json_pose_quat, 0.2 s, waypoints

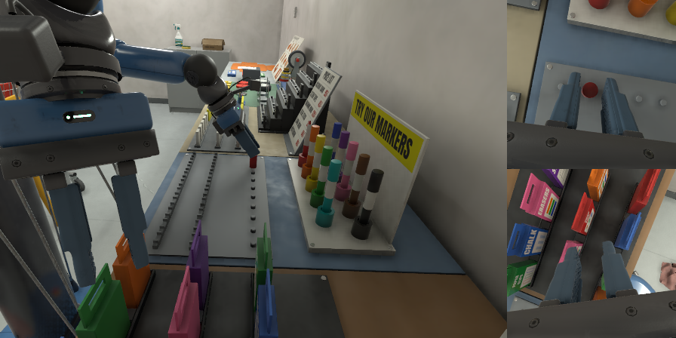R 350 -377 174, 22 -38 -90, -86 -51 0, 27. L 466 125 53, 57 1 -82, 0 -100 0, 27. Base. Camera 453 -543 346, 2 88 -47, 100 0 5
{"right": {"position": [0.350, -0.377, 0.174], "rotation": [0.112, 0.846, -0.484, 0.195], "gripper": 0.027}, "left": {"position": [0.466, 0.125, 0.053], "rotation": [0.002, -0.954, -0.001, -0.299], "gripper": 0.027}, "base": [0.000, 0.000, 0.000]}

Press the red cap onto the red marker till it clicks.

{"left": {"position": [0.467, 0.126, 0.028], "rotation": [0.002, -0.954, 0.003, -0.300], "gripper": 0.000}}
